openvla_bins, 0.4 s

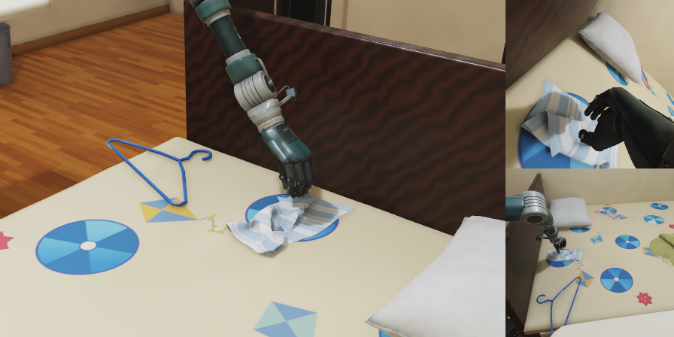R 90 39 1534, -1 91 42, 73 29 -62, 26, tips 15 26 125, 21 67 125, 4 67 125, -13 68 122, -27 69 109. Camera 805, 2 -89 -46

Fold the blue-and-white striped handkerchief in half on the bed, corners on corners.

119 120 162 138 105 122 69 128 128 128 128 128 128 128 128 128 128 128 128 128 128 128
